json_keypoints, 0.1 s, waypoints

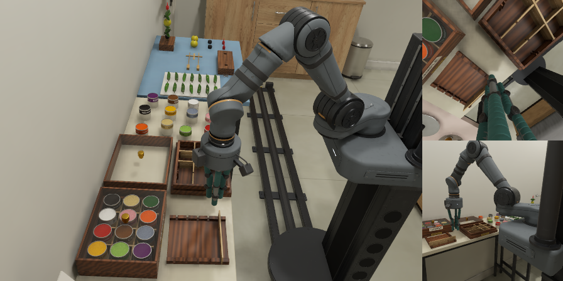R 509 232 82, 0 -1 -100, -2 -100 1, 21. Base. Camera 568 940 802, -4 -80 -60, -100 -1 7
{"arm": {"points": [509.1, 233.5, 201.9, 509.4, 252.3, 81.7, 508.7, 211.5, 82.2]}, "base": [0.0, 0.0, 0.000]}

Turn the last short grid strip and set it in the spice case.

{"arm": {"points": [502.2, 264.5, 201.9, 505.8, 284.0, 81.9, 498.4, 243.9, 82.0]}, "base": [0.1, -0.1, 0.000]}
